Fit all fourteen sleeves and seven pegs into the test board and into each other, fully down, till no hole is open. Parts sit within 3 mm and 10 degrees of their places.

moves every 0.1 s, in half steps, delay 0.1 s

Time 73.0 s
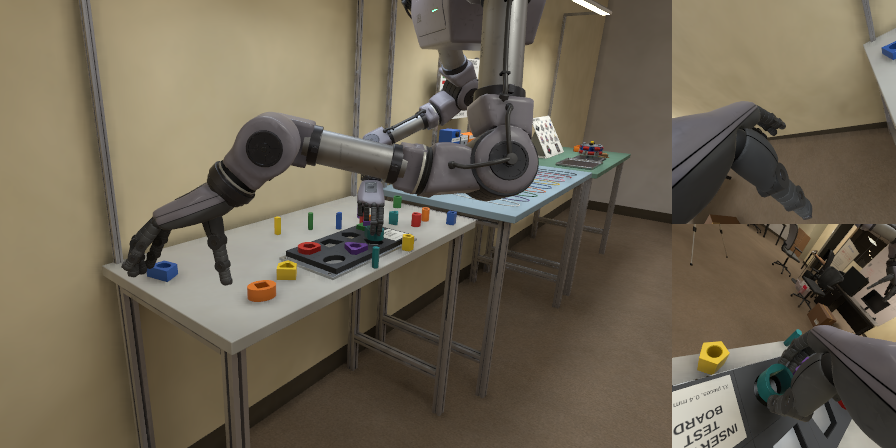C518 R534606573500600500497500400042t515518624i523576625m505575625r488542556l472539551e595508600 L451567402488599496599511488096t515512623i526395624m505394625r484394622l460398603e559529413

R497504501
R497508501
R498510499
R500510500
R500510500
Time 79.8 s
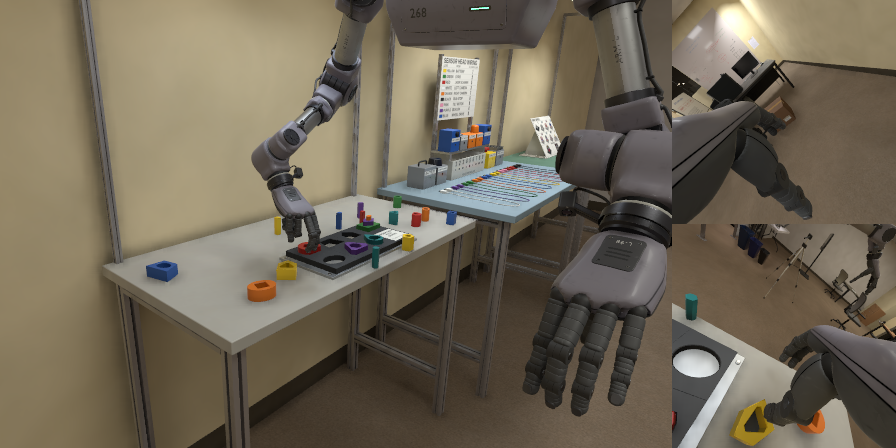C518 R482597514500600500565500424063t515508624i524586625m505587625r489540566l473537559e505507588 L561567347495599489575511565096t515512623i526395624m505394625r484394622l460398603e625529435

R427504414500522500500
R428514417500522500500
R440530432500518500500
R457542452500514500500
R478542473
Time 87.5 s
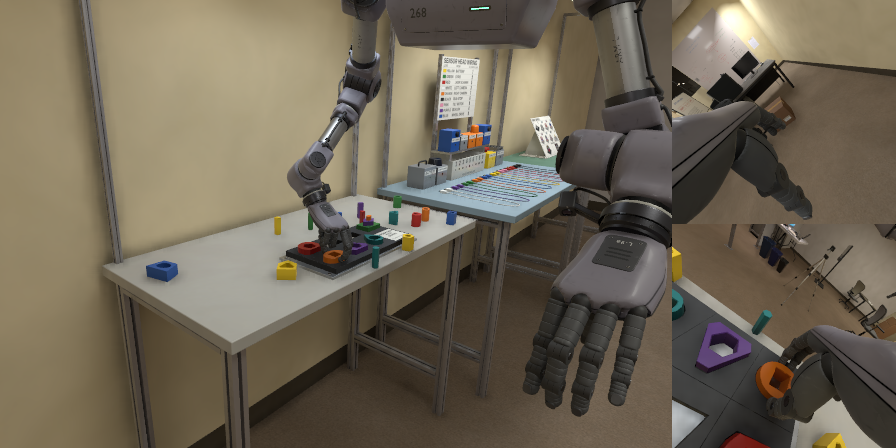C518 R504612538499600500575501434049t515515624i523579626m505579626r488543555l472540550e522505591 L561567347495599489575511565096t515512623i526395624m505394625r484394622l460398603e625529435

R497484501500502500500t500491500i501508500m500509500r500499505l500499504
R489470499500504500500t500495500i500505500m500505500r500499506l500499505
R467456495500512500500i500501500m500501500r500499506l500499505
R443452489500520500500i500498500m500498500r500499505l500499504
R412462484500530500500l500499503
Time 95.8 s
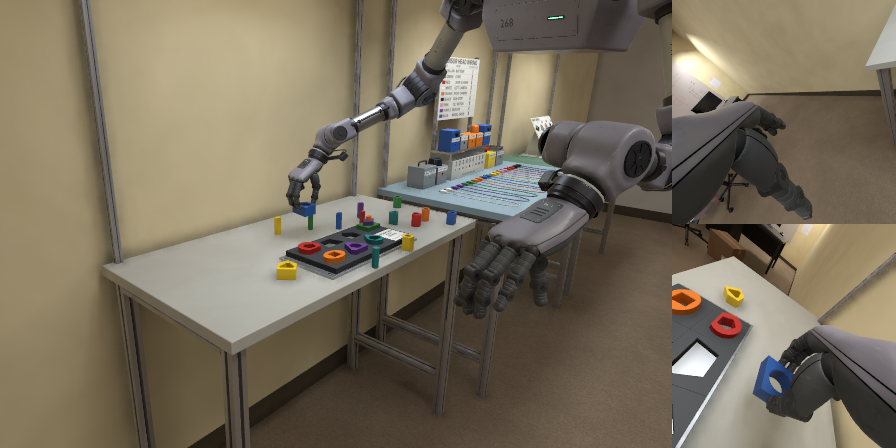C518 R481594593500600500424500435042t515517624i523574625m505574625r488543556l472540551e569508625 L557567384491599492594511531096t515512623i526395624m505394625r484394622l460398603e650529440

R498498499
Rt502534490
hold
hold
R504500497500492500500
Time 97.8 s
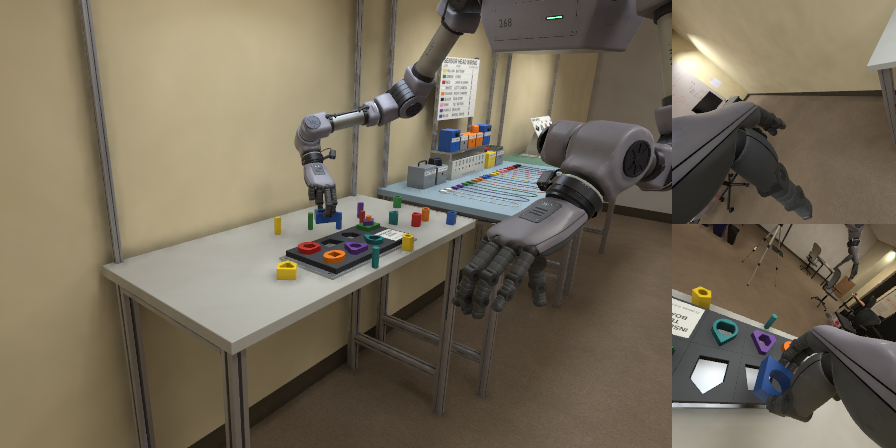C518 R497594575499600499548500412042t516517624i523574625m505574625r488543556l472540551e557516611 L557567384491599491594511531096t515512623i526395624m505394625r484394622l460398603e650529440

R524536474501448498500
R519550480501458498500
R511548488503474499500
R505536494
R502518501
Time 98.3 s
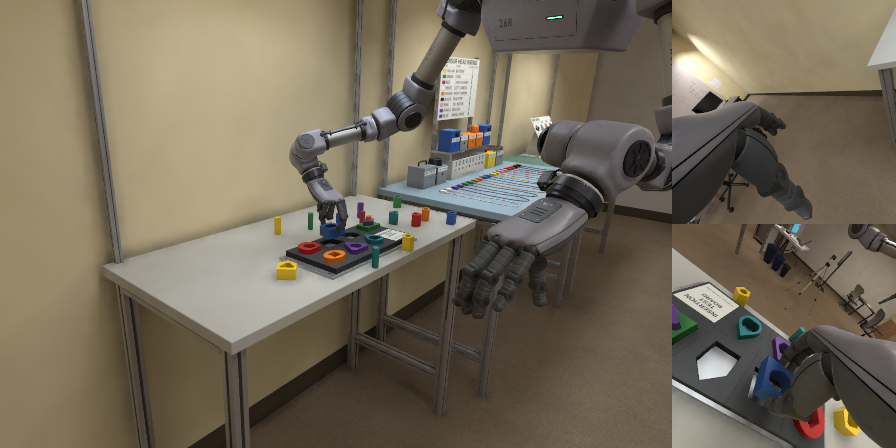C518 R502604570500600500576500435042t516517624i523574625m505574625r488543556l472540551e554523593 L557566383491599491594511531096t515512623i526395624m505394625r484394622l460398603e650529440

R502506501500500500500
hold
R498500499t502534490
hold
hold
hold
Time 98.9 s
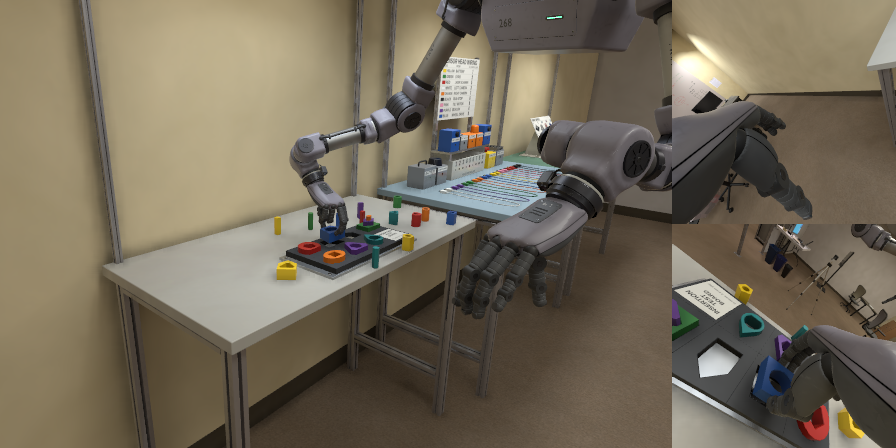C518 R502606570500600500576500435042t515517624i523574625m505574625r488543556l472540551e553524591 L557567383491599492594511531096t515512623i526395624m505394625r484394622l460398603e650529440

hold
hold
hold
R498500499
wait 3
R500502500
R502504501499498502500
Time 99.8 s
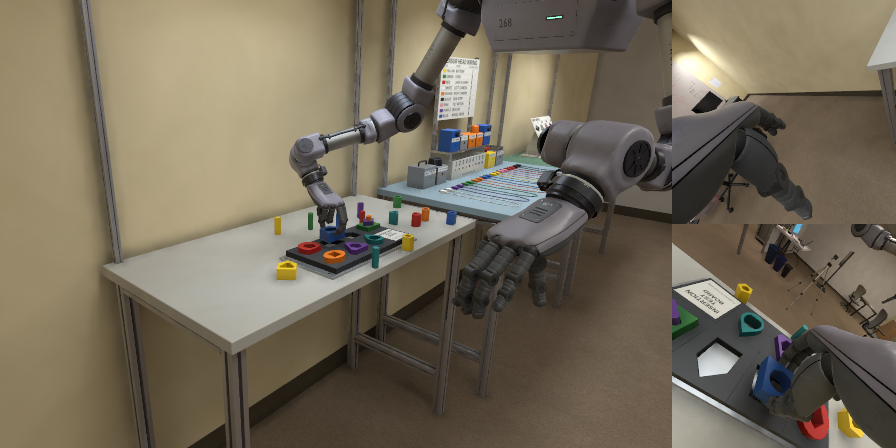C518 R502606570500600500576500435042t515517624i523574625m505574625r488543556l472540551e553524591 L557567383491599492594511531096t515512623i526395624m505394625r484394622l460398603e650529440

R502508501
R502510501
R500512500
R500512500
R500510500
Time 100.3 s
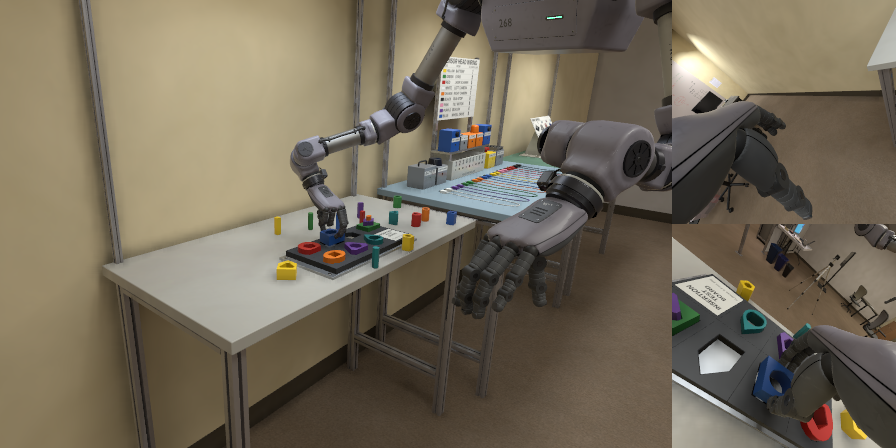C518 R502608570499600499577500436042t515517624i523574625m505574625r488543556l472540551e552524590 L557567383491599492594511531096t515512623i526395624m505394625r484394622l460398603e650529440

R500510500
R500512500
R500512500
R500512500
R500510500t505534490m500481494
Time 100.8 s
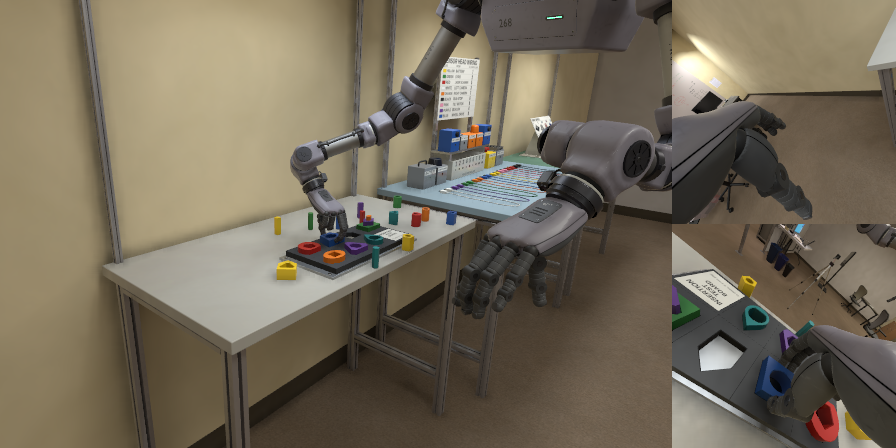C518 R502611570499600499577500436042t514517624i523574625m505574625r488543556l472540551e551524587 L557567383491599492594511531096t515512623i526395624m505394625r484394622l460398603e650529440

R500508500
hold
hold
Rt502526494i499487498m500486496
R499498502t501509499i500496500m500495499
Rt500499500i500501500m500501500
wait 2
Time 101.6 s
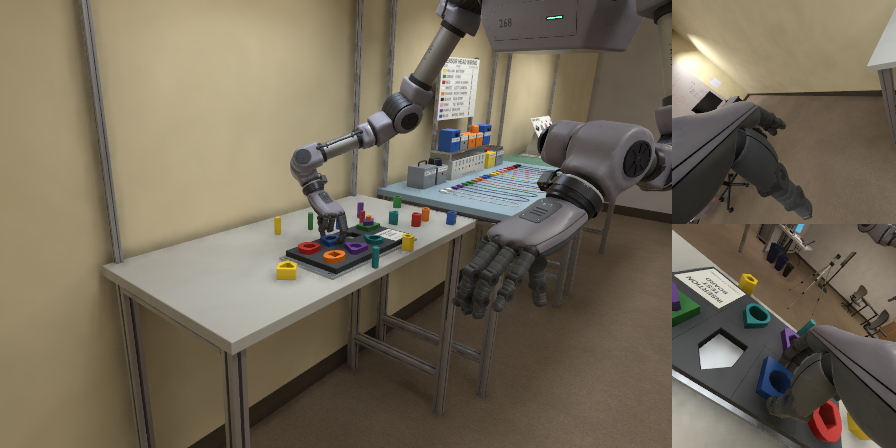C518 R502612570499600499577500436044t515516625i523575626m505575625r488543556l472540551e550524586 L557567383491599492594511531096t515512623i526395624m505394625r484394622l460398603e650529440

Rt501500500i500501500m500500499
Rt500497500i500503500m500502500
R500498500t500494500i501507500m500506500r500499503l500499502
R502486501t500494500i501507500m500509500r500498506l500499504
R509470500498504499500t500497500i500504500m500505500r500497507l500499504
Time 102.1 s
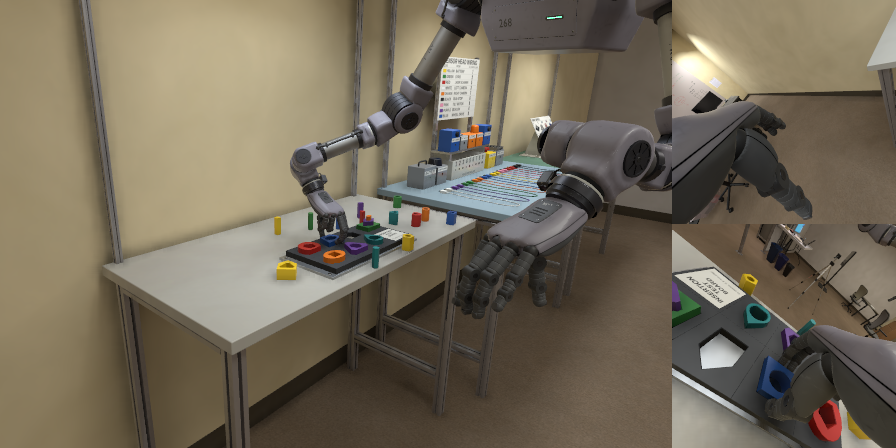C518 R502612570499600499577500436052t515512624i523580626m505579625r488542557l472540552e550524586 L557567383491599492594511531096t515512623i526395624m505394625r484394622l460398603e650529440

R530452504500514500500r500499505l500499505
R555444506500524500500t500501500r500500504
R589452509498536499500l500499503
R614470510499546497500r500500502l500499502
R630484509497552496500
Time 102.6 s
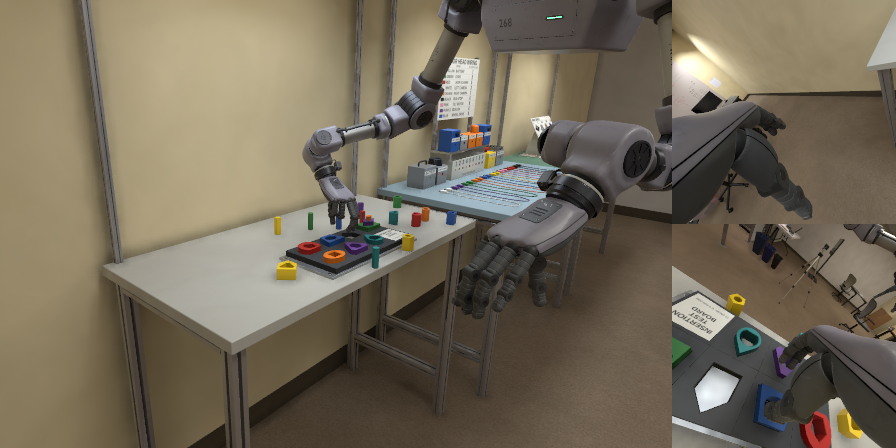C518 R512601571498600500566501425059t515510624i524584626m505584625r489540565l473538558e566522606 L557567383491599492594511531096t515512623i526395624m505394625r484394622l460398603e650529440

R633494507496554498500
R632500509498556499500
R628502509498554499500
R614504508498548499500
R595510508498538499500
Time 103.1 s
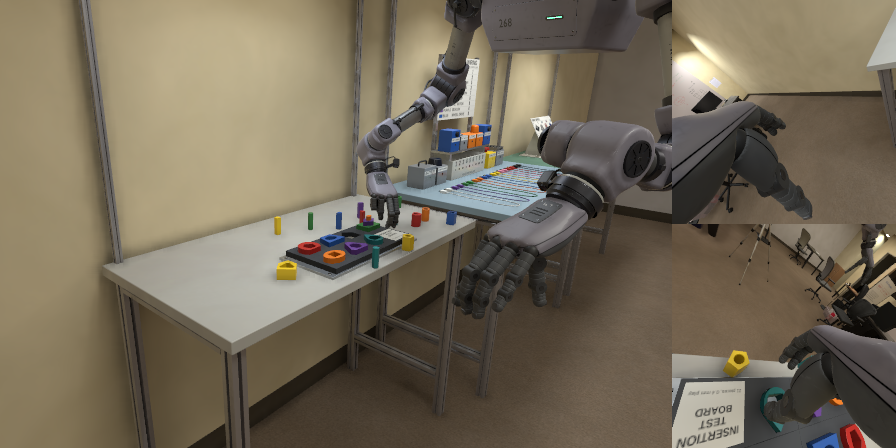C518 R545599573500600501525501403058t515510624i524584626m505584625r489540566l473538559e593505629 L557567383491599492594511531096t515512623i526395624m505394625r484394622l460398603e650529440

R558518505498526499500
R529524501
R509518500500504500500
hold
hold
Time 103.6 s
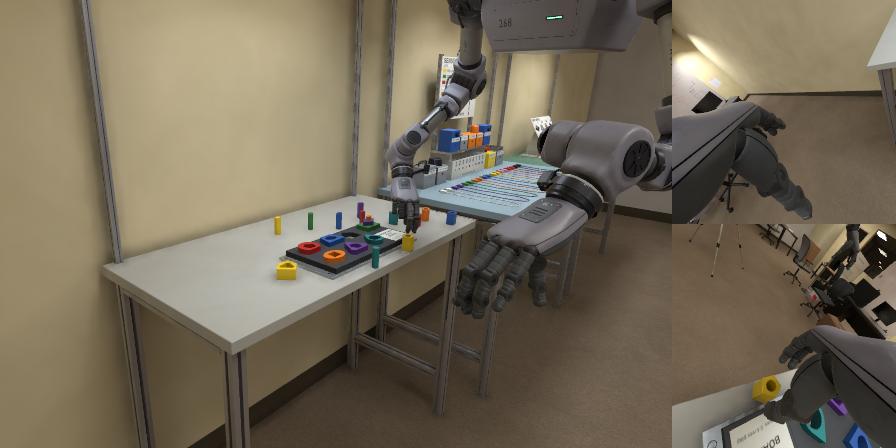C518 R559603574501600500505500400058t515510624i524584626m505584625r489540566l473538559e607502629 L557567383491599492594511531096t515512623i526395624m505394625r484394622l460398603e650529440

hold
R500504500t500502500i500498500m500498500
R500510500t500505500i500495500m500495500
R500518500m500495500
R500524500t499500500i500499500m500499500
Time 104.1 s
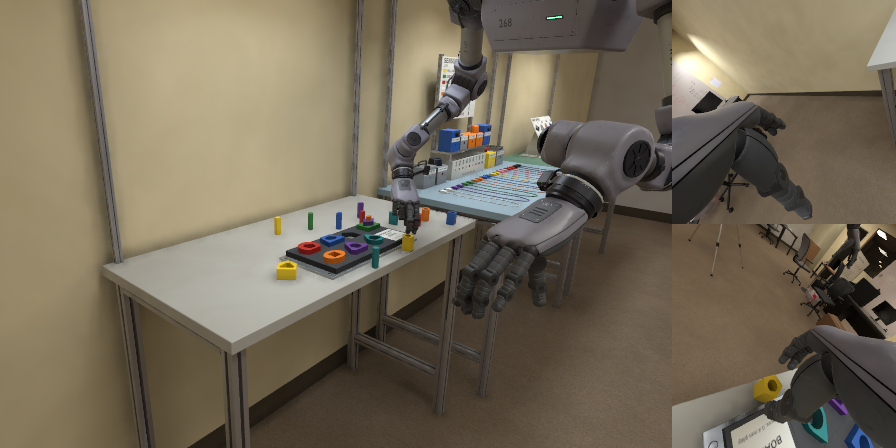C518 R559604574501600500505500400054t515512625i524581626m505581625r489540566l473538559e607503628 L557567384491599492594511531096t515512623i526395624m505394625r484394622l460398603e650529440

R500526500t500508499i500496499m500496499r500500499l500500499
R501524498t500501500i500498500m500499500r500499500l500500501
R500518500t500503500i500498500m500498500r500499500l500500501
R500512500t500498500m500500501r500500501
R500506500t500499500
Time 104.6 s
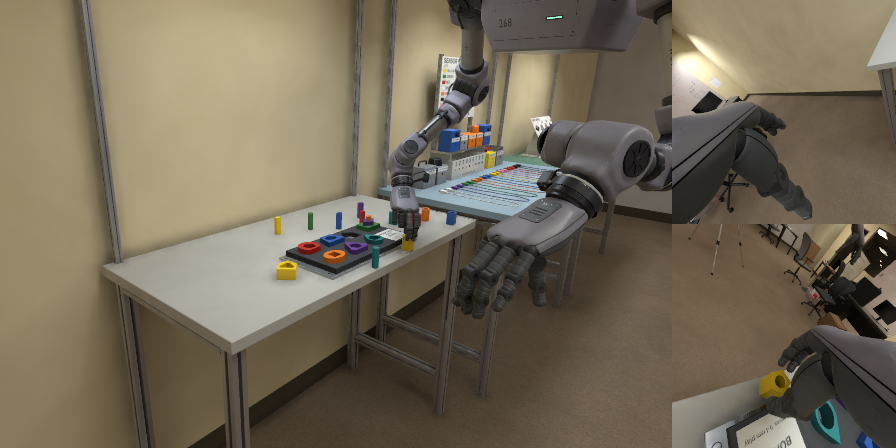C518 R559610574501600500505500400045t515517624i523577625m505577625r489539566l473538560e608507624 L557567383491599491594511531096t515512623i526395624m505394625r484394622l460398603e650529440

hold
Ri500501500
Rl500500499
Rt500502500i500498500m500498500
Rt500505500i500495500m500494500
hold
Rt500504500i500495500m500494500
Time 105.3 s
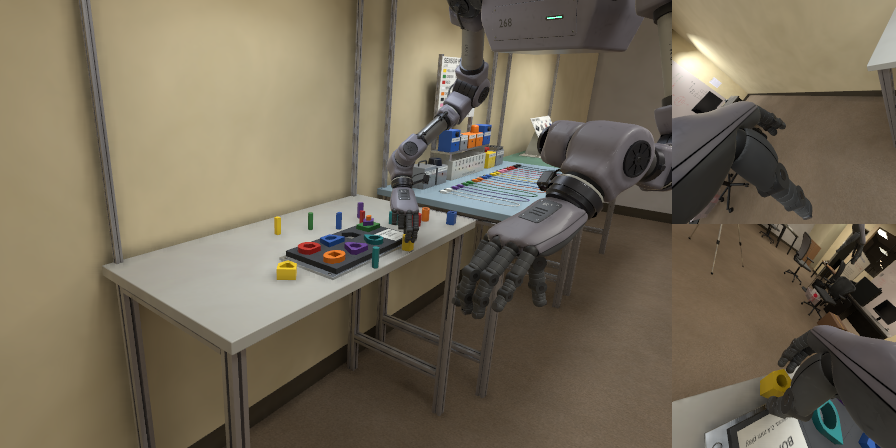C518 R559611574501600500505500400042t515518624i523575625m505575626r489540567l473538559e608508623 L557567383491599492594511531096t515512623i526395624m505394625r484394622l460398603e650529440

Rt500504500i500495500m500494499
Rt500504500i500495500m500494500
Rt500504500i500495500m500495500
Rt500504500i500498500m500495500
Rt500505499i500498499m500497499r500500499
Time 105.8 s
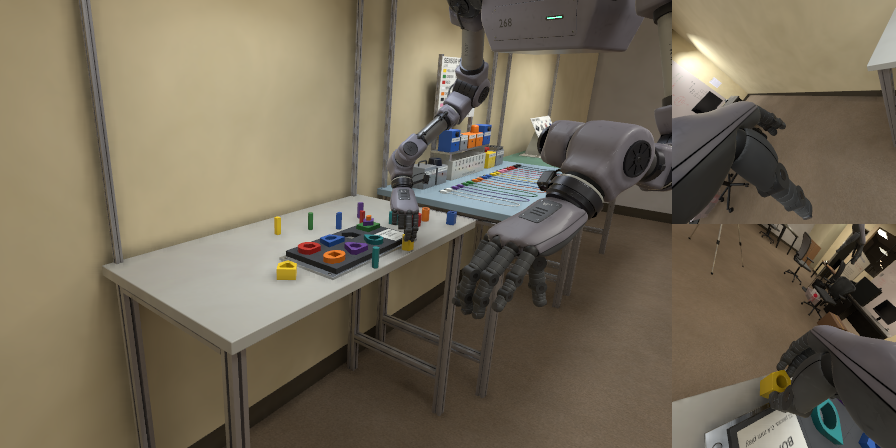C518 R559611574501600500505500400028t515524624i522568625m505566626r489540567l473538559e608508624 L557567383491599492594511531096t515512623i526395624m505394625r484394622l460398603e650529440

Rt501516496i499493498m500493497r500500497l500500498
Rt502524493i499488497m500489495
Rt502519495i499491498m500491496r500500497l500500497
R500496500t502519495i499490498m500490496r500500497
R500484500r500500497l500500498
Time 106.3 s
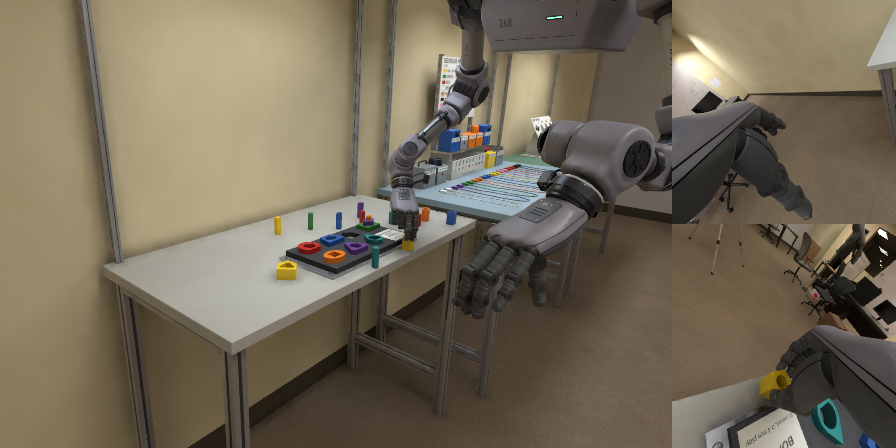C518 R559611574501600500505500400024t515526624i522567625m505565625r489540563l473538557e608508624 L557567383491599492594511531096t515512623i526395624m505394625r484394622l460398603e650529440

R497466501r500500497l500500498
R489442499501504503500
R477426493499510502500t501519494i499490497r500501497l500501498
R445432481500526500500t501521494i499489497m500489496l500501498
R407450471500540500500t502523492i499488496m500488495r500501498l500501498
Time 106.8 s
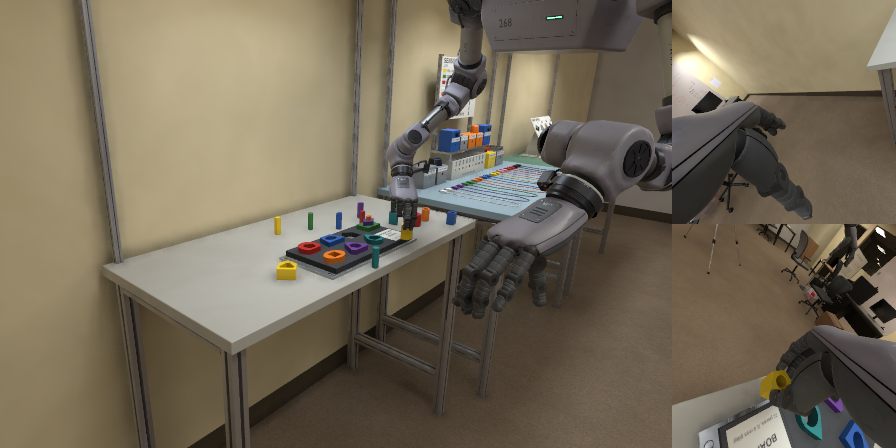C518 R557600574500600500502500400024t515526624i522567625m505565625r489540559l473538554e606500631 L557567383491599492594511531096t515512623i526395624m505394625r484394622l460398603e650529440

R387474463499550502500t502526491i499486496m500486494r500501498l500501498
R380488462499554502500t502527491r500501499
R379498464500556500500r500501499l500501499
R378500463499556502500r500501499
R376500462499556502500
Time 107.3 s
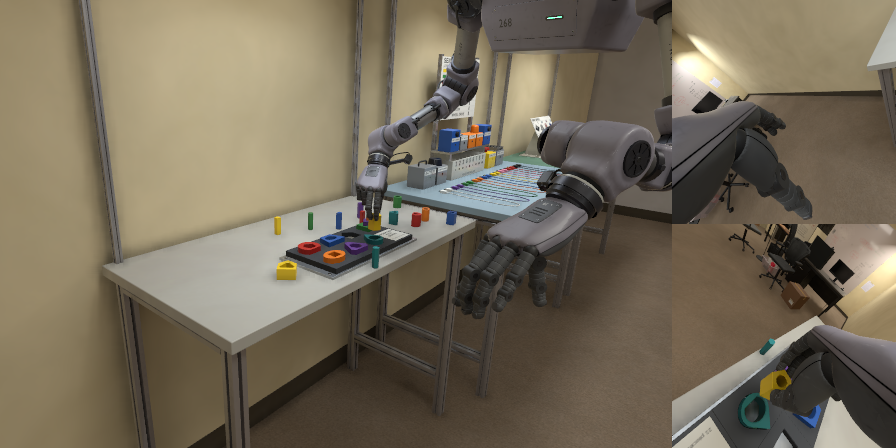C518 R531593565501600500462500408024t515527624i522566625m505564625r488542556l472540551e599508626 L557567383491599491594511531096t515512623i526395624m505394625r484394622l460398603e650529440

R379502461501556503500
R379502461502556501500
R382502463502552501500
R397508468501546503500
R417516474501538503500
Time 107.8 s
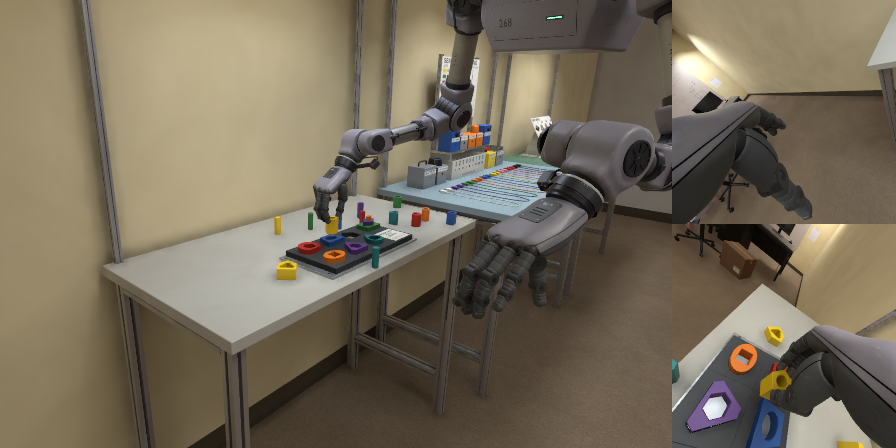C518 R499593556501600499423500436024t514527624i522566625m505565625r488543555l472540551e589525603 L557566383491599491594511531096t515512623i526395624m505394625r484394622l460398603e650529440

R451526482502524501500
R473528491502512501500
R493522496
hold
hold
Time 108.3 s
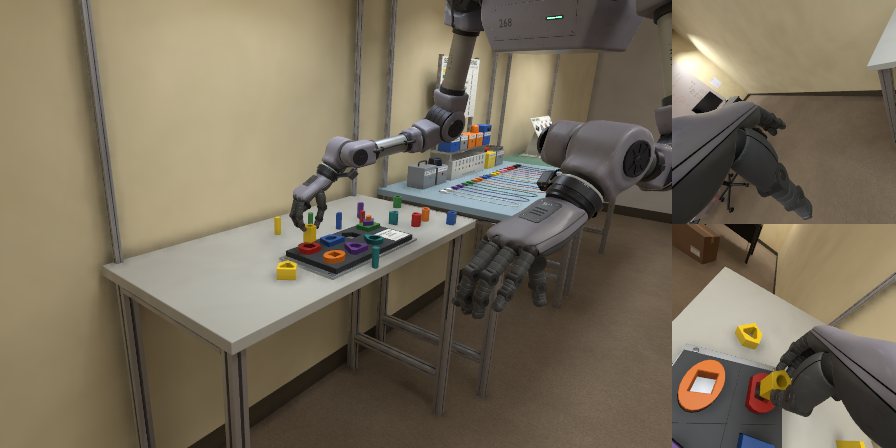C518 R487598552500600500412500452024t514527624i522566625m505564625r488543555l472540551e582531590 L557567383491599491594511531096t515512623i526395624m505394625r484394622l460398603e650529440

hold
hold
R497504501498506499500
R497508501499510497500
R497510501499508497500t504527490
R500512500
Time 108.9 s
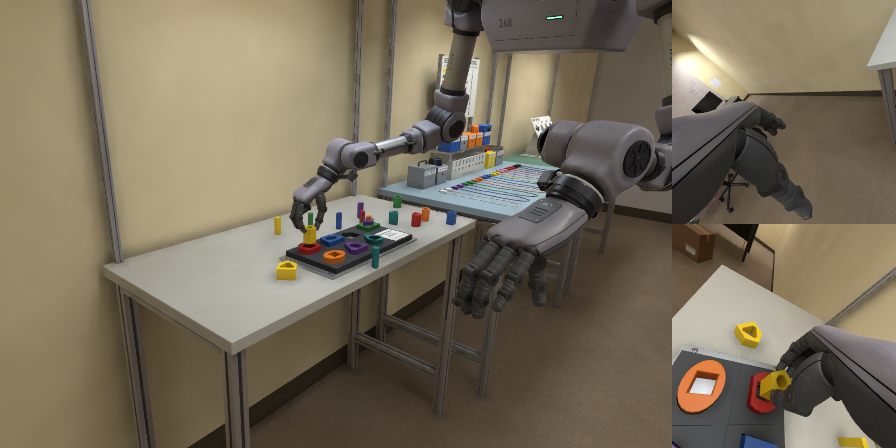C518 R487599552501600499410500455024t514527624i522566625m505564625r488543555l472540551e582531589 L557567384491599492594511531096t515512623i526395624m505394625r484394622l460398603e650529440

R500512500
R500512500
R500512500
R502512501
R502512501
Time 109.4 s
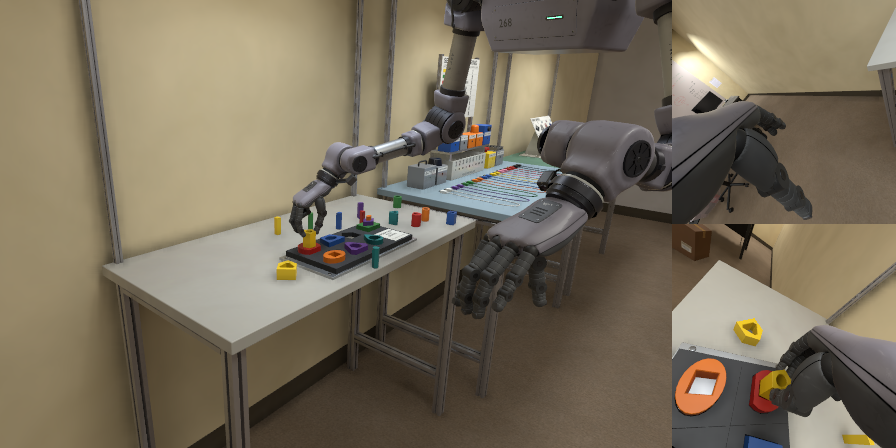C518 R487602552501600499410501457023t516527624i522567626m505565625r488543555l472540551e582531588 L557567383491599492594511531096t515512623i526395624m505394625r484394622l460398603e650529440

R500512500
R500512500
R500512500
R500510500t502526491i499485495
R500512500
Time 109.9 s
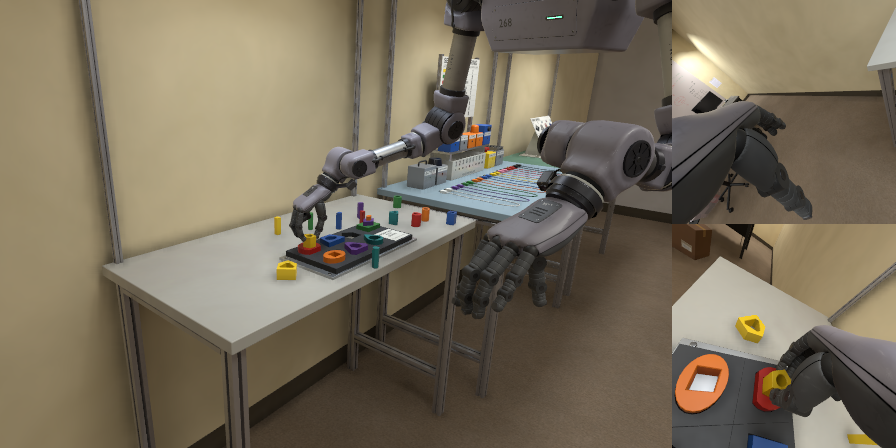C518 R487605552501600499410501457023t516527624i522567626m505565625r488543555l472540551e581532587 L557567383491599492594511531096t515512623i526395624m505394625r484394622l460398603e650529440

R500512500
R500512500
R500510500
R500510500
R500506500
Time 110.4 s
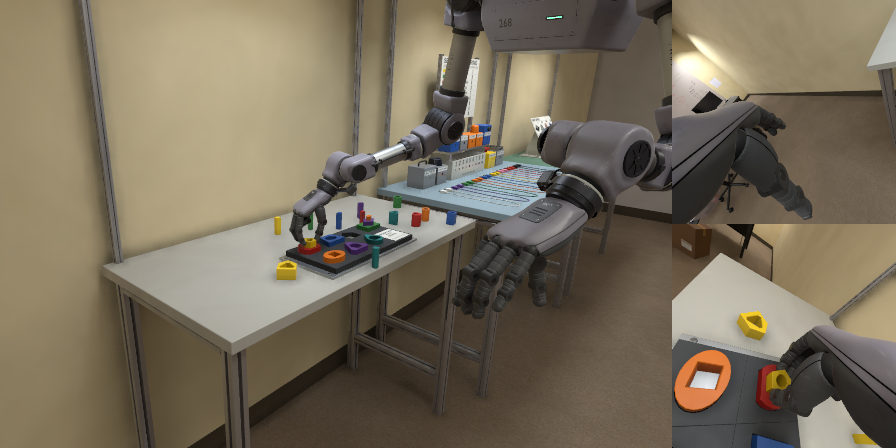C518 R487609552501600499410501457023t515527624i522566625m505565625r488543555l472540551e581532585 L557567383491599492594511531096t515512623i526395624m505394625r484394622l460398603e650529440

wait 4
R502502501
hold
hold
Rt501513496i499493498m500493497
R502500501t500499500i500499500m500499500
Ri500501500m500501500
hold
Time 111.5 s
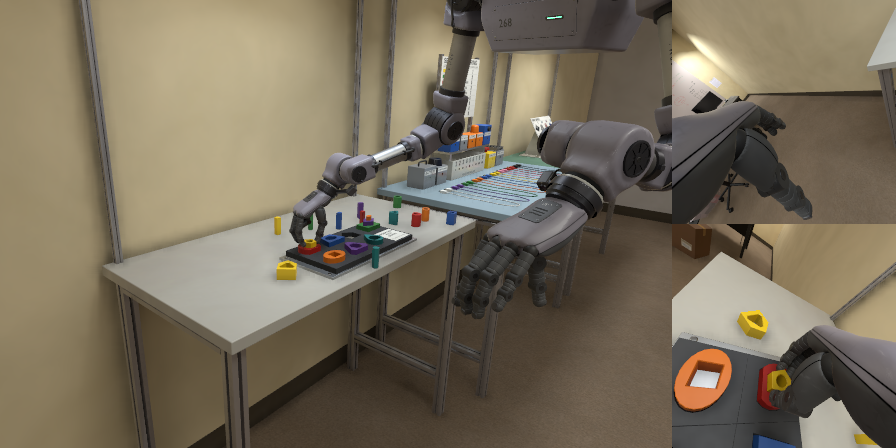C518 R487609552501600499410500457026t515525624i522568626m505565626r488543555l472540551e581532585 L557567383491599492594511531096t515512623i526395624m505394625r484394622l460398603e650529440

Rt500501500i500501500m500501500
Rt500499500
Rt500496500i500504500m500505500r500500501
R500498500t500492500i501509500m500510500r500498505l500499504
R498488499500502500500t500491500i501512499m500512499r500497506
R495476493500504500500t500490500i501510499m500511499r500498507l500499505
R488466474500510500500t500490500i501509500m500509500r500500505l500499504
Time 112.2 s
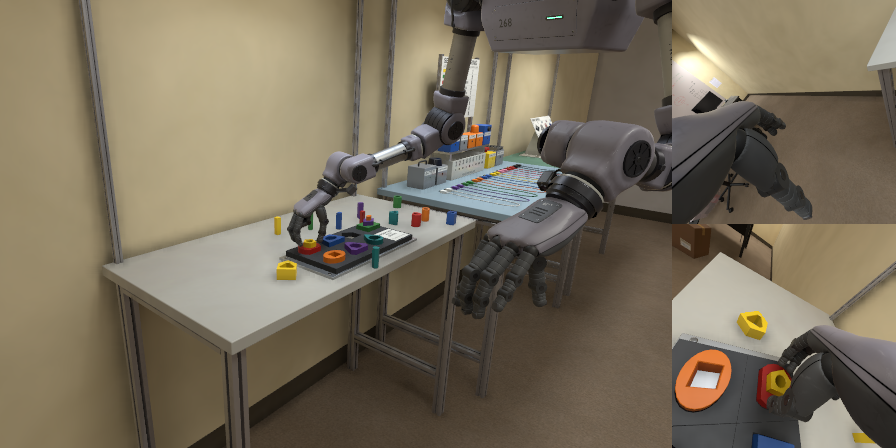C518 R487608552501600499410501457047t515516624i523579625m505578625r489540561l473539555e581532585 L557567383491599492594511531096t515512623i526395624m505394625r484394622l460398603e650529440

R481464453500518500500i500504500r500500504l500499504
R473472430500528500500t500497500
R466484416502534501500
R464496408502536501500
R464502408502536501500
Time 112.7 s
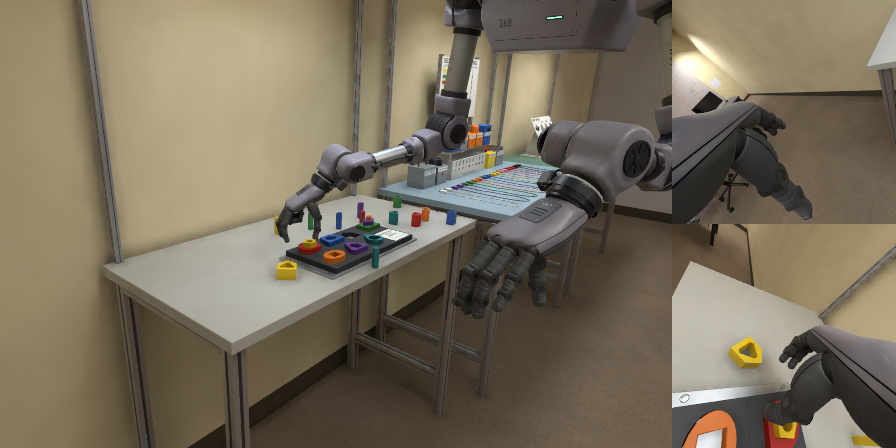C518 R481601538501600499403501477061t515508624i524585625m505585625r489540566l473538559e579534572 L557567383491599491594511531096t515512623i526395624m505394625r484394622l460398603e650529440

R467512418502532501500
R476522436501524503500
R487528464499514502500
R496526485500506500500
R499516497500502500500
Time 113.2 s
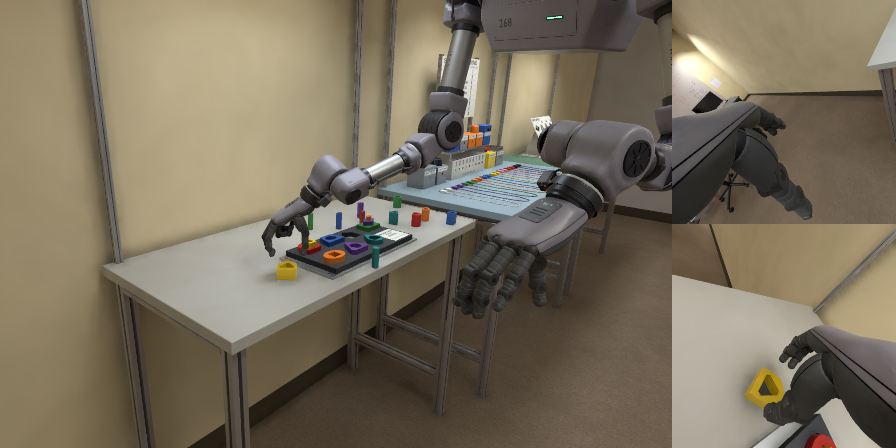C518 R475606522500600500400500499061t515508624i524585625m505585625r489540566l473538559e571532552 L557566383491599491594511531096t515512623i526395624m505394625r484394622l460398603e650529440

hold
hold
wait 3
R497500501
hold
hold
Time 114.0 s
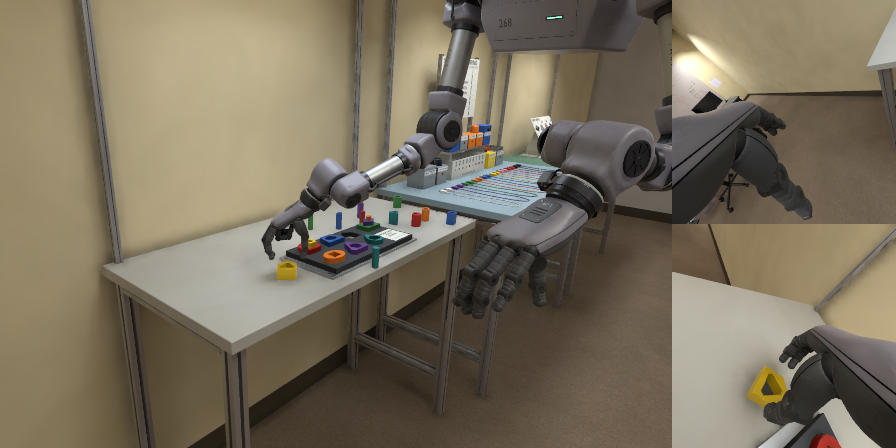C518 R474607522500600500400500499061t515508624i524585625m505585625r489540566l473538559e570532551 L557567383491599492594511531096t515512623i526395624m505394625r484394622l460398603e650529440

hold
R500504500
R500510500
R502516501
R502522501
R502526501500502500500
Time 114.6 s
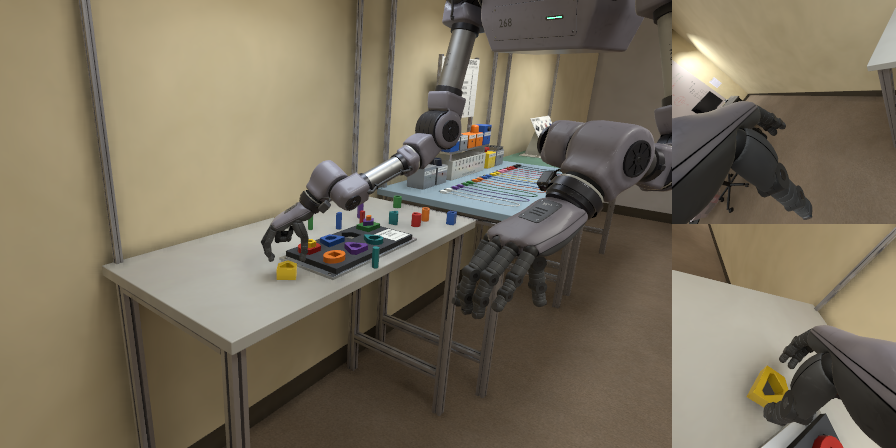C518 R474609522500600500400500499061t515508624i524585625m505585625r489540566l473538559e569532551 L557567383491599492594511531096t515512623i526395624m505394625r484394622l460398603e650529440

R500524500
R498518499
R497512501
hold
R502502501
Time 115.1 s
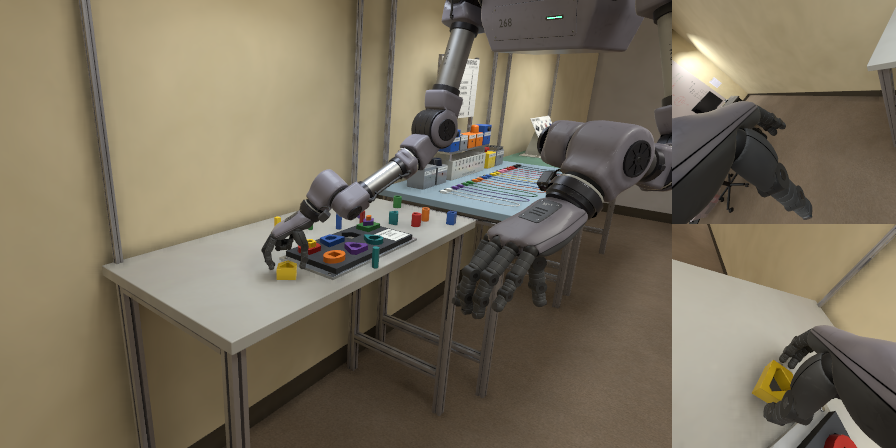C518 R474614522500600500400500500061t515508624i524585625m505585625r489540566l473538559e566531550 L557567383491599492594511531096t515512623i526395624m505394625r484394622l460398603e650529440

hold
hold
Rt500503500i500498500m500498500
Rt500506500i499494500m500495500
R500500500m500495500
Rt500505500i500495500m500495500
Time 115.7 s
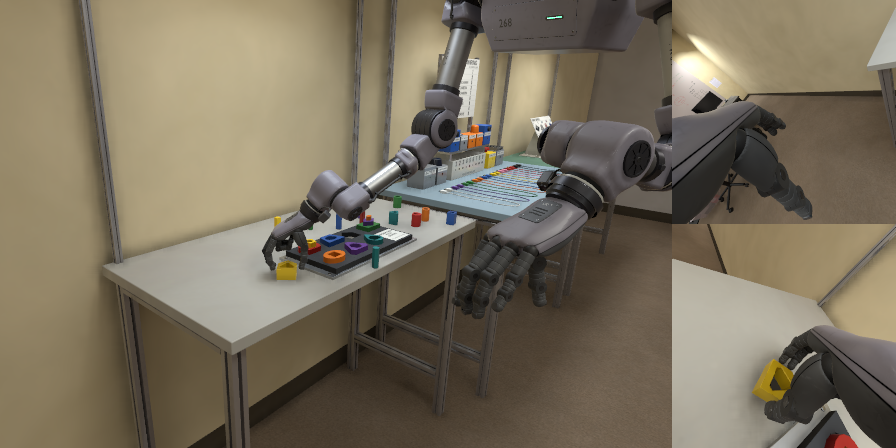C518 R474614522500600500400500500054t515512624i524581625m505582625r489540566l473538559e566531550 L557567383491599492594511531096t515512623i526395624m505394625r484394622l460398603e650529440

Rt500504500i500495500m500495500
Rt500504500i500495500m500495500
Rt500504500i500496500m500495500
Rt500501500i500501500m500499499
Rt501514498i500495499m500494498r500500499l500500499
Rt502527494i499488498m500489496r500500497l500500497
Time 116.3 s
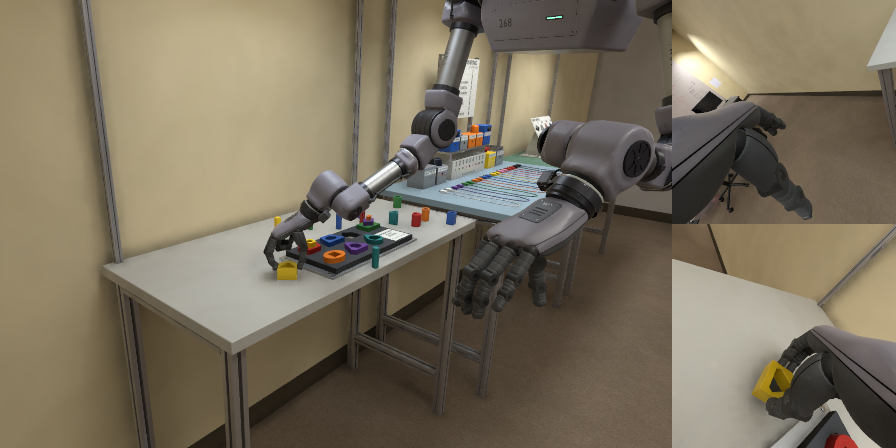C518 R474614522500600500400500500046t515515624i523576625m505576626r489540566l473538559e566531550 L557567383491599492594511531096t515512623i526395624m505394625r484394622l460398603e650529440

R500498500t503534490i499483497m500484495
R501484503r500500497l500500498
R504466506500498500500t503533490i499482496m500482495r500500497l500500498
R512444520502492501500l500500498
R522432536502486501500r500500497l500500498
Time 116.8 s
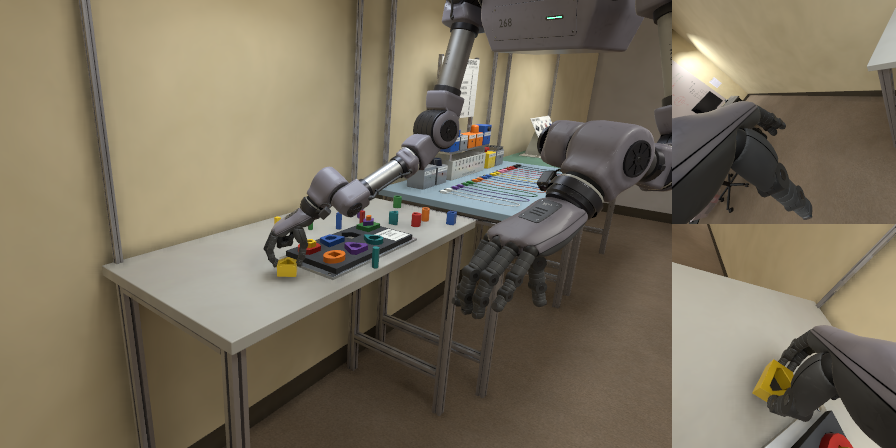C518 R475611522500600500400500500042t515519624i523576625m505576625r489540561l473538556e568532551 L557567383491599492594511531096t515512623i526395624m505394625r484394622l460398603e650529440

R541438565500476500500
R556452589500468500500r500501497l500501498
R566470605501460498500
R569486607501458498500
R568494608500458500500r500501499l500501499
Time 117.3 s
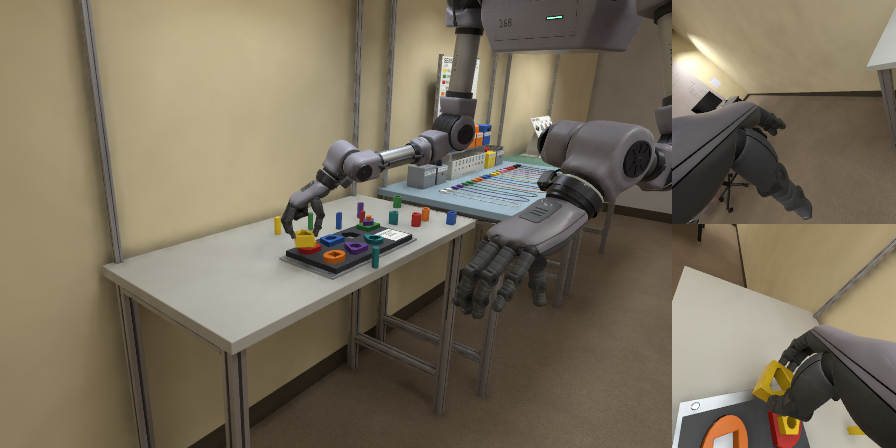C518 R486598540500600500403500477042t515519624i523575625m505575625r488541557l473539553e585534572 L557567384491599492594511531096t515512623i526395624m505394625r484394622l460398603e650529440

R571500612500460500500
R568500610499460497500
R568502610499460497500r500501499l500501499
R568502613498458499500
R568508606498460499500
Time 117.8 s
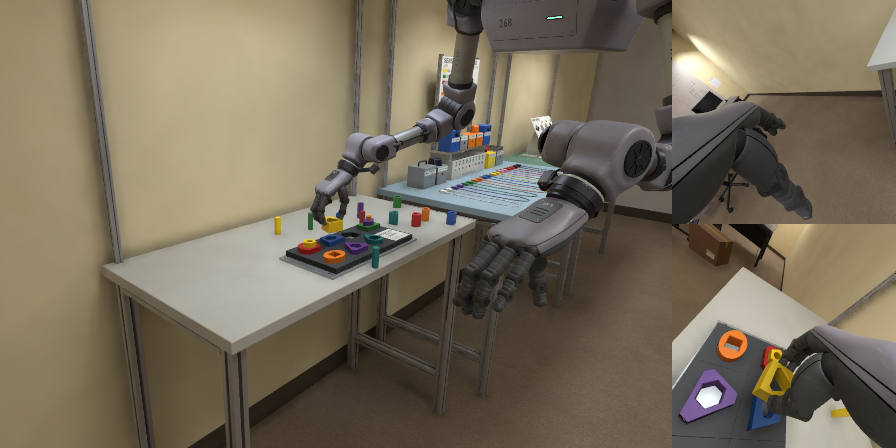C518 R504597567500600501417500444042t515519624i523575625m505575625r488542556l472540551e594521611 L557566383491599492594511531096t515512623i526395624m505394625r484394622l460398603e650529440

R555522591500466500500
R543538571500476500500
R522542540501488498500
R511534519501494498500
R502520505
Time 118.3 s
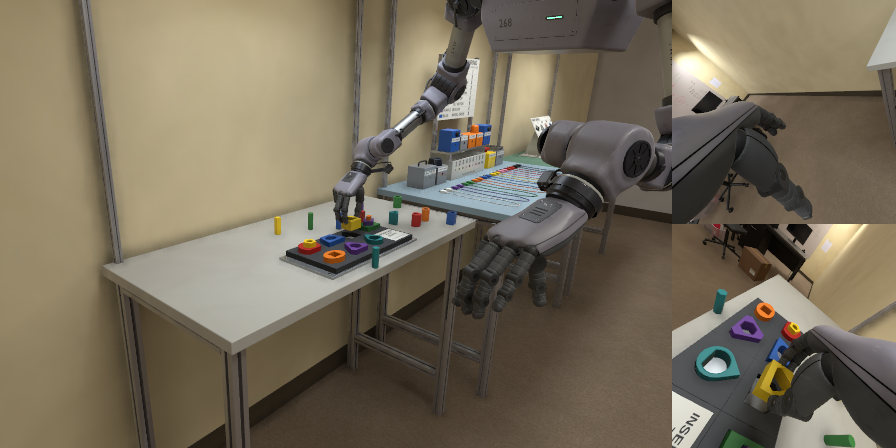C518 R517603587500600500434500425042t515518624i523575625m505575625r488543555l472540551e591506629 L557567384491599492594511531096t515512623i526395624m505394625r484394622l460398603e650529440

hold
hold
hold
hold
R500504500498502499500
R500508500
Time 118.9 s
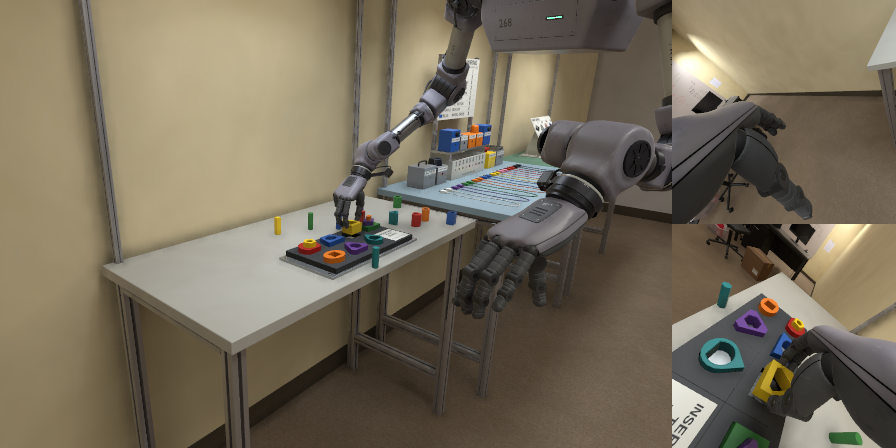C518 R517606587500600500435500424042t515518624i523575625m505575625r488543555l472540551e591507628 L557567383491599492594511531096t515512623i526395624m505394625r484394622l460398603e650529440

R498510499498502499500
R498510499
R499510502
R500512500
R500512500
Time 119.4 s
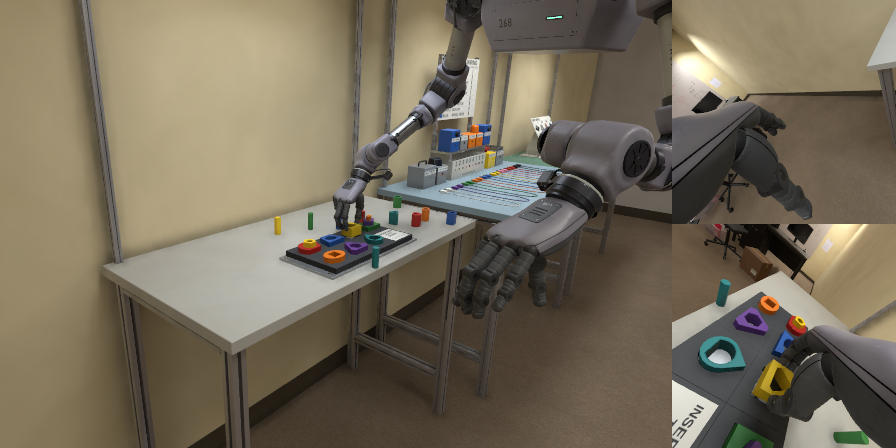C518 R517608587501600499434500425042t515518624i523575625m505575625r488543555l472540551e591509627 L557567383491599492594511531096t515512623i526395624m505394625r484394622l460398603e650529440

R500512500
R499512502
R500510500
R500510500
R500510500
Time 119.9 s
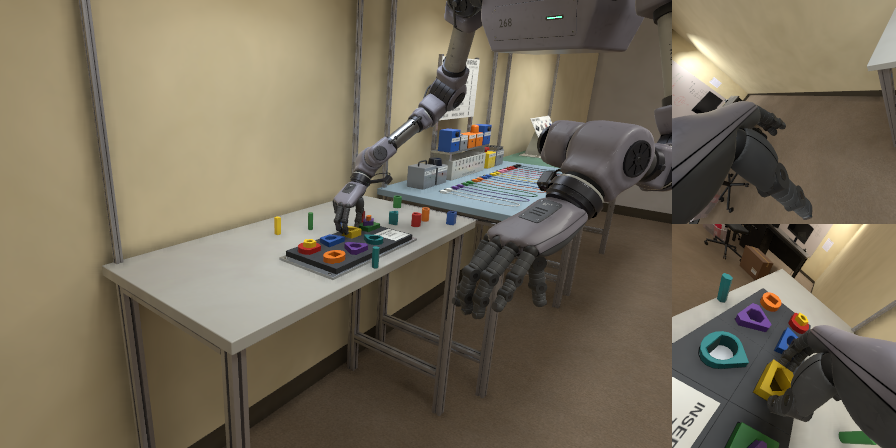C518 R517611587501600499434500425042t515518624i523575625m505575625r488543555l472540551e590511625 L557567383491599492594511531096t515512623i526395624m505394625r484394622l460398603e650529440

R500508500
Rt504534489
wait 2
R500500500t502518497i499491499m500491498
Rt500500501i500499500m500499500
Rt500499500i500501500m500501500
hold
